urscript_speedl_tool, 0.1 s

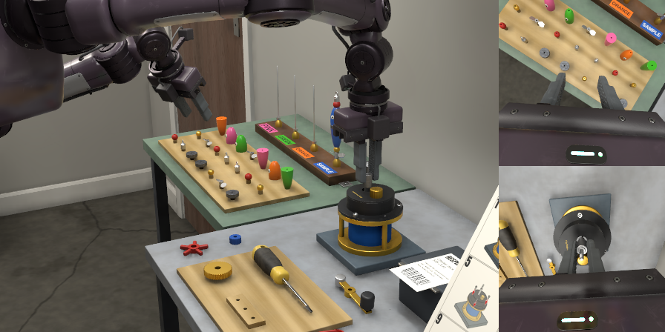R 186 547 1349, 0 100 0, 92 0 39, 15. L -133 529 1685, 35 85 39, 77 -3 -63, 49. Base. Camera 693, -1 36 93, 100 4 0

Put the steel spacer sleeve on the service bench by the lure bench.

speedl(in_tool([0.000, 0.000, -0.124, 0.00, 0.00, 0.00]), a=5) # right
rq_move(255) # right
speedl(in_tool([0.000, 0.000, 0.000, 0.00, 0.00, 0.00]), a=5) # left
rq_move(141) # left
set_base([0.000, 0.000, 0.00])
